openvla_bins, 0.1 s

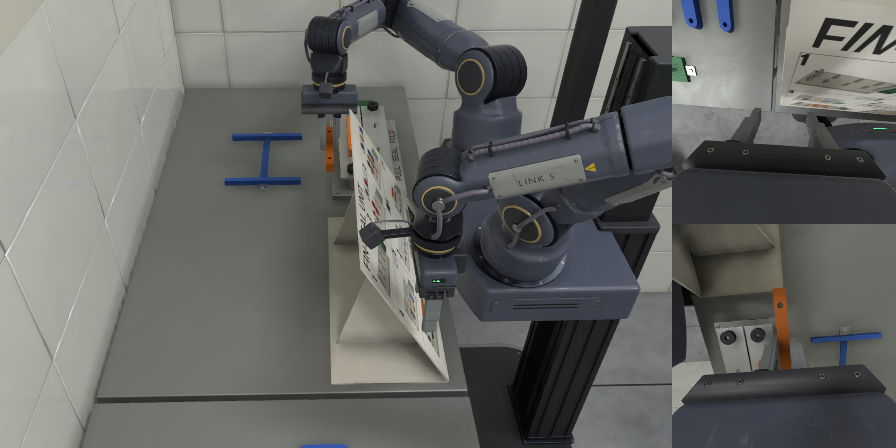R -14 -167 1368, 0 86 51, -100 1 -2, 15. L 131 117 962, 0 76 65, -3 -65 76, 65. Base. Camera 1759, 0 -76 -65

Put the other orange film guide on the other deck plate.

139 118 139 128 128 128 0 128 128 128 128 128 128 150 128 128 128
